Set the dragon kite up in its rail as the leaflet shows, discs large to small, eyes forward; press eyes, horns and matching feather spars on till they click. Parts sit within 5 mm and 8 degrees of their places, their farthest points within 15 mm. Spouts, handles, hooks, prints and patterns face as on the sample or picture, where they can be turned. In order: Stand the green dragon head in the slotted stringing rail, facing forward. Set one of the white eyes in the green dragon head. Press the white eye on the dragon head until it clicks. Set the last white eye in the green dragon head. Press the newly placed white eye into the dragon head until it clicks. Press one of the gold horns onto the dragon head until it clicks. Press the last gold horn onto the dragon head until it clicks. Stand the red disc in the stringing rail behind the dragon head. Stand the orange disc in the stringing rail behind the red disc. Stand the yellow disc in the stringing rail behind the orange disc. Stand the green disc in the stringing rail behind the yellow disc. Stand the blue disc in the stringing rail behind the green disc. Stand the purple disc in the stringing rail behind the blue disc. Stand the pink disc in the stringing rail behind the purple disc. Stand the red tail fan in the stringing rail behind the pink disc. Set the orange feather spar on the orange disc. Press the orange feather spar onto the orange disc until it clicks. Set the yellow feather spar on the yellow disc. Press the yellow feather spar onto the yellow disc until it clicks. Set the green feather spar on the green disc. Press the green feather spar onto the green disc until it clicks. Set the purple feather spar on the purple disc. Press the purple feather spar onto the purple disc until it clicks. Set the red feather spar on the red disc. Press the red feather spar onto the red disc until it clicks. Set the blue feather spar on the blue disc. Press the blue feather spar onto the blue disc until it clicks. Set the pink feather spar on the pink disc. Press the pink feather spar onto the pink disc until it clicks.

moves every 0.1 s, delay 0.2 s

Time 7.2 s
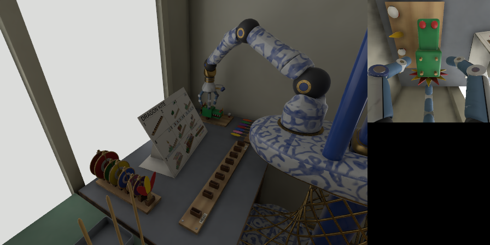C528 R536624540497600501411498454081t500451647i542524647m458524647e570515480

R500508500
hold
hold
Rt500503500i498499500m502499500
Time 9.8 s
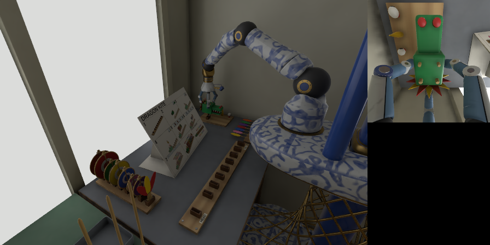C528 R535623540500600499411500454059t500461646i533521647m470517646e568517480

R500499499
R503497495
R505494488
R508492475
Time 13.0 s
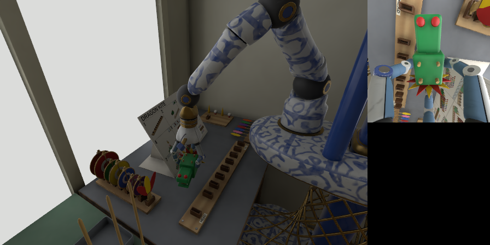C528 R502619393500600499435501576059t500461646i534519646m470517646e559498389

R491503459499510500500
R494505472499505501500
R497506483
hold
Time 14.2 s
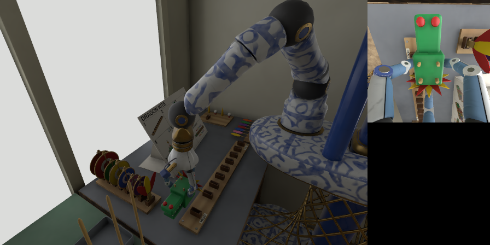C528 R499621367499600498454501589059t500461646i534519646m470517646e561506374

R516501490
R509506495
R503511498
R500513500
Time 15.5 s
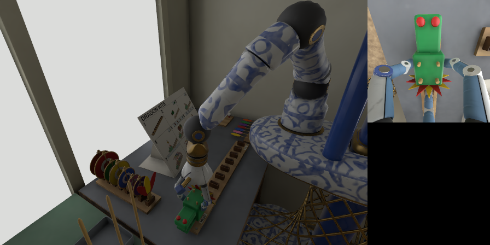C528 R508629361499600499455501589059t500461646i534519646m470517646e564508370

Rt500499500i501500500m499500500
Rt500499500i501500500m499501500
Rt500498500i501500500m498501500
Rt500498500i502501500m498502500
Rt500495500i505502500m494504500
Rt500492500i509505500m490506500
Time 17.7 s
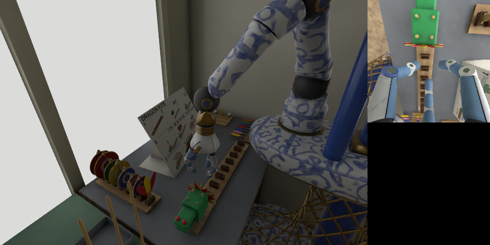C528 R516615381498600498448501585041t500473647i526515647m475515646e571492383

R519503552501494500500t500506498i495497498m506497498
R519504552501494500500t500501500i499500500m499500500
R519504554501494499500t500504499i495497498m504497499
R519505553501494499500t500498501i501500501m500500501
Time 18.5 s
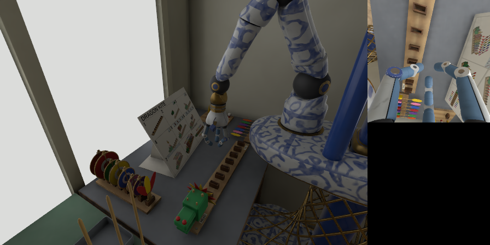C528 R532618427499600499434500575028t500479646i519511646m481511646e569484410

R518507553501494500500
R518507553501494500500e496506535
R518507553501494500500e497507534
R518507553501494499500
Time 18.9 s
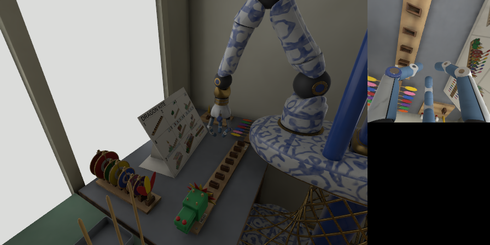C528 R540621450499600499427500568030t500477647i520511646m480511646e567485427

R518507553501494499500
R517507553500494500500
R517507553500494500500
R518507554501494500500
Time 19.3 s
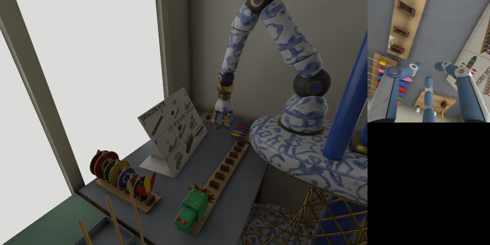C528 R548624473500600499421500561030t500477647i520511646m480511647e566488442

R518507553501494500500
R518506553501494500500
R518506554501494500500
R518506554501494500500
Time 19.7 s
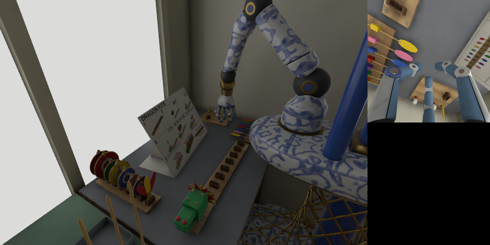C528 R555628495499600499416500554030t500477647i520511646m480511647e569494458

R518506553501494500500
R518506552501494499500e507521526
R518506551501494499500e507523525
R517506547501495500500e510522524
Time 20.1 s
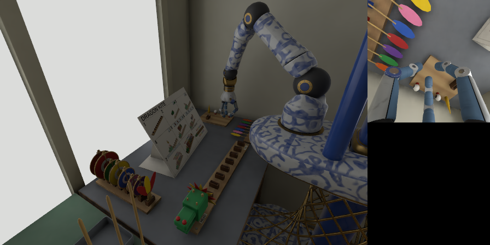C528 R563630519500600499411500546030t500477647i520511646m480511647e574502472

R515506540501496500500
R510506527501497500500
R505507515
hold
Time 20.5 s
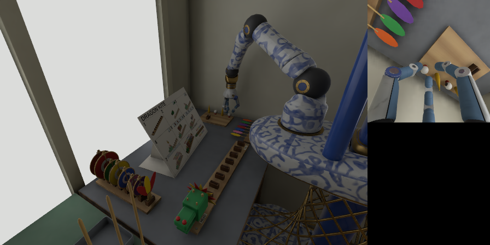C528 R570633539500600499408501539030t500477647i520511646m480511647e578512483

hold
R499500500
hold
hold
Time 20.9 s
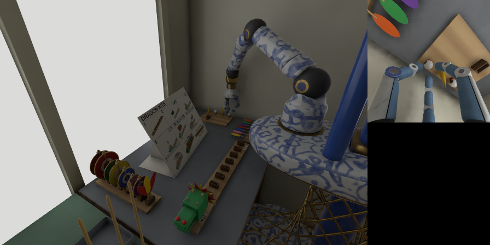C528 R571635543500600499407500537030t500477647i520511646m480511647e579515485

R501507500
R501515500500501500500
R500517501
R500514501
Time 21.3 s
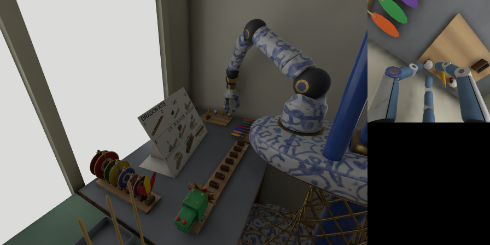C528 R571636543500600500407500537030t500477647i520511646m480511647e579516486

hold
R501502499
hold
R500500500t500505500i496498500m504498500
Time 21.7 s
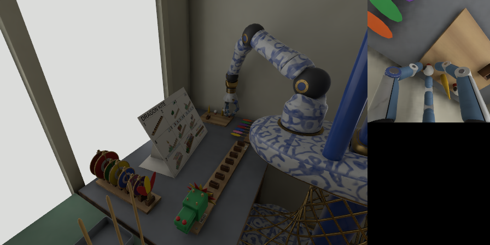C528 R571642543500600500408500538030t500477647i520511646m480511647e578520488

hold
Rt500505500i496498500m504498500
Rt500505500i496498500m504498500
Rt500505500i496498500m504498500
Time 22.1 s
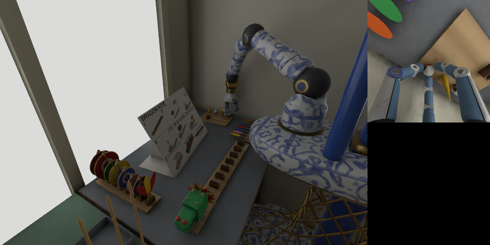C528 R572642543500600500408500538024t500480647i518510647m482510647e578520488

Rt500501500i500499500m502499500
Rt500503498i496497497m504497497
Ri495497497
Rm504498498
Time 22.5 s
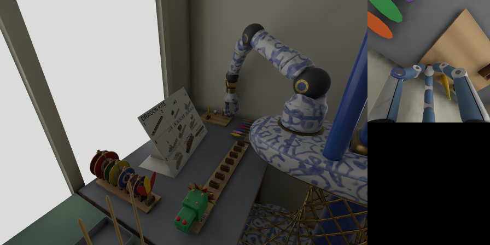C528 R572642543500600500408500538019t500483647i516509647m485509647e578519488

hold
Ri496498499
hold
hold
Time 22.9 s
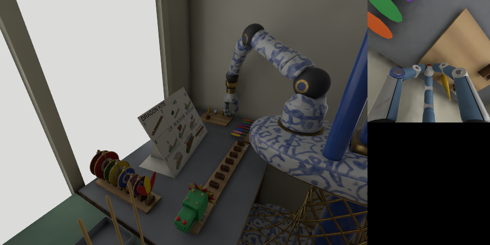C528 R572642543500600500408500538018t500483646i515509646m485509646e578520488

R500494500
R499488498
R497488491
R494490482500501500500
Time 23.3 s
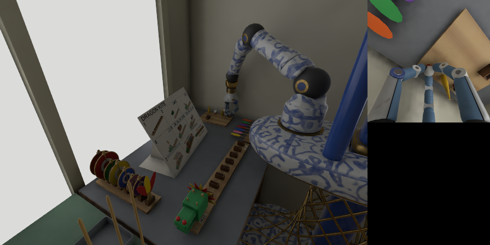C528 R572641543500600500408500538019t500483646i515509647m485509646e578519488

R489491469500504500500
R484490458500508500500
R480489451500512500500
R480489450500513500500
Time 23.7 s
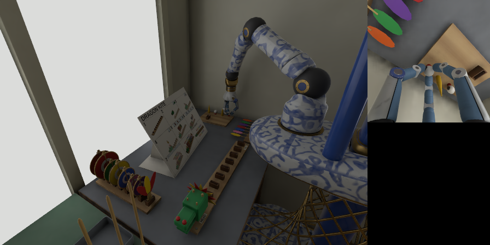C528 R569637535500600500409500541019t500483646i515509647m485509647e577512483

R479489450500513500500
R478489450500513500500e483481465
R478490450499513500500e483484463
R478490450499513500500
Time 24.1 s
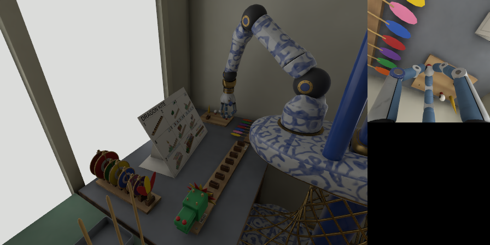C528 R560632514500600501418499557019t500483646i515509647m485509647e571501469

R478490451500513500500
R477490450500513500500
R477490450499513500500
R477490450499514500500
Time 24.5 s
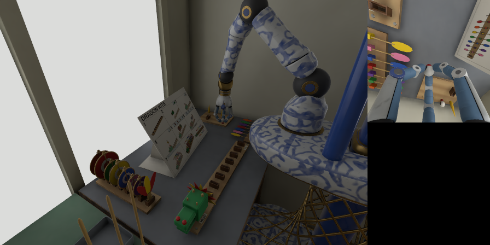C528 R551628493500600502430499572019t500483646i515509647m485509647e564494452

R477490451500514500500
R476490451500513500500
R477490449499513500500
R477490449499513501500
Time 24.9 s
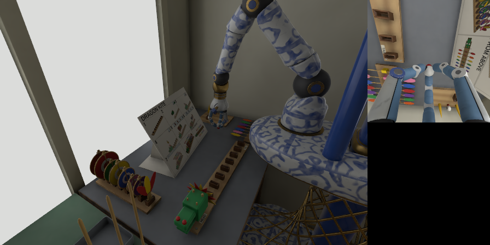C528 R541623472501600502446499584019t500483646i515509647m485509647e562490435

R477491451500513501500
R477491450500514500500i496497497
R477491449500514500500e504501458
R478491450500513500500e505503460
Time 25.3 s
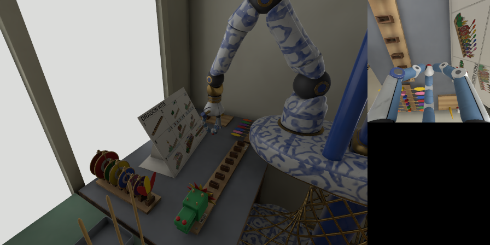C528 R531619450501600502463498593019t500483646i515509647m485509647e562488417

R478491450500513500500e507504463
R478491449500513500500e507505466
R479492449500513501500e507506468
R479493450500513501500e507508469
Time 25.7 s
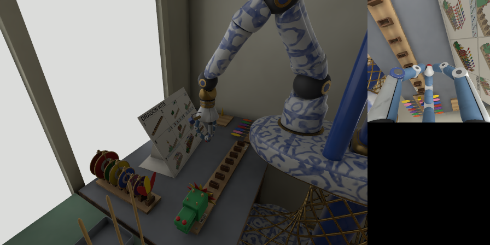C528 R522615428502600502483498599018t500483646i515509646m485509646e564489400

R480493450500513501500
R480493449500514500500
R482494448499514500500
R482496448499513501500
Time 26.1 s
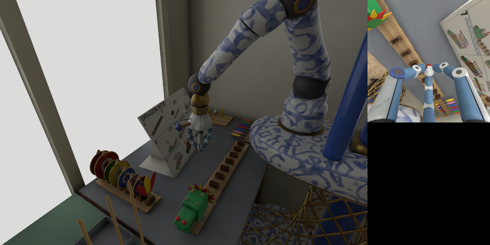C528 R512612406501600503502497600018t500483646i515509646m485509646e568493386

R483497447500513501500
R485498447500513501500
R487501447500513501500
R489505450500512500500e501523476
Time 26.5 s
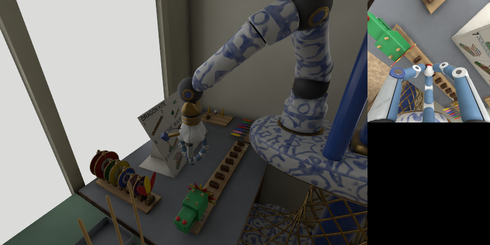C528 R505610384502600503522497597018t500483646i515509646m485509646e569499374

R493509458500508500500e500522479
R497511467e500517485
R500511480499501501500e500510492
R500510491e499507496
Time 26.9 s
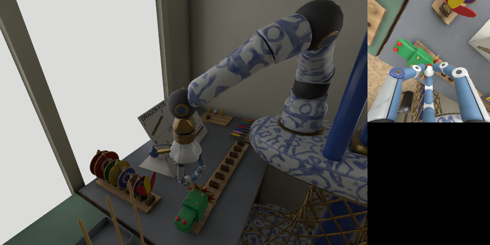C528 R500612363503600504538495593018t500483646i515509646m485509646e569509364

R500506497
R500502500
hold
Ri496498499m504497498
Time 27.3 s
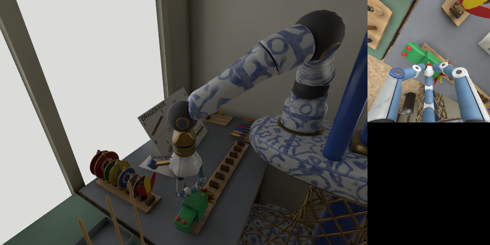C528 R500616357502600503539496592018t500483646i515509646m485509646e569512361

R500501500
R499505500499499499500
R499509501498498498500
R499510501498498498500
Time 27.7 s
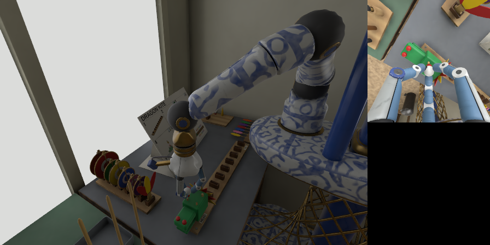C528 R500616357502600503539496592018t500483646i515509646m485509646e569512361

R500509501
R501505500
hold
R500500500
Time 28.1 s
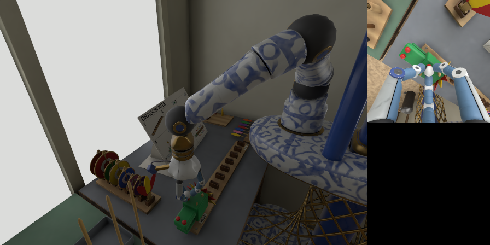C528 R500620357504600501536498593018t500483646i515509646m485508646e566514362

hold
Rt500502499i497498499m503498499
Rt500501500i499499500m501499500
Rt500499500i501500500m499500500
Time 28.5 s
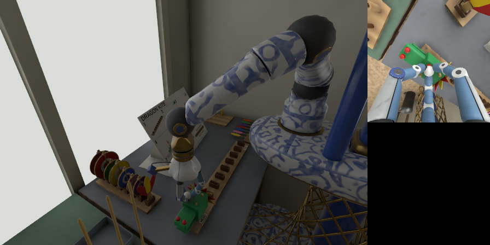C528 R500621357504600501536498593018t500483646i515509646m485508646e566514362

Rt500499500i501501500m499501500
Rt500498500i502501500m498501500
Rt500497500i502502500m498502500
Ri502501500
hold
R500499500t500499500
R500494500
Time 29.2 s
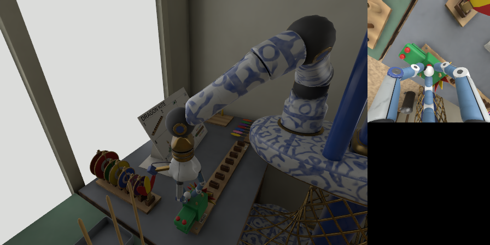C528 R500621357504600501536498593025t500479647i518511647m482510647e566515362

R500489500t500503500i497498500m503498500
R501487500500500501500t500505500i495497500m505497500
R501488500499500502500t500505500
R500490500499500503500t500505500i495497500m505497500
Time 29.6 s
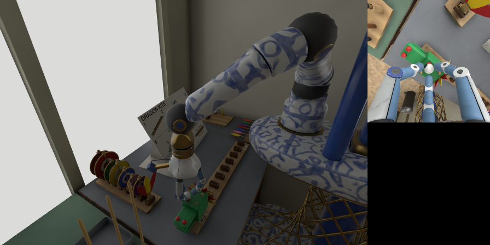C528 R500618357504600501536498593024t500480647i517510647m483510647e567513363

R500492501t500505500i495497500m505497500
R500495500500500501500t500505500i495497500m505497500
R500498500t500505500i495497500m505497500
R500503500t500505500i495497500m505497500
